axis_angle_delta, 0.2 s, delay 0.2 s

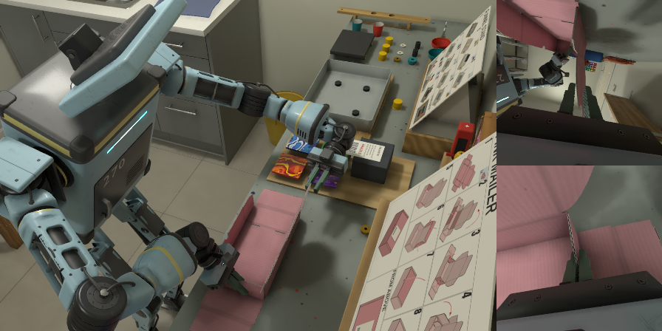R 496 -111 26, 63 2 -78, 3 -100 0, 2. L 576 205 136, -14 -98 -16, 99 -14 2, 16. Base. Camera 836 -634 1085, -35 63 -70, 91 42 -7

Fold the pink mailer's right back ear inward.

right position: 0.0 0.0 -0.2; rotation: -0.04 0.05 1.00 0.2; gripper: 0.0
left position: 0.6 1.3 -2.4; rotation: 0.38 -0.82 -0.43 32.4
base: 0.0 0.0 0.0
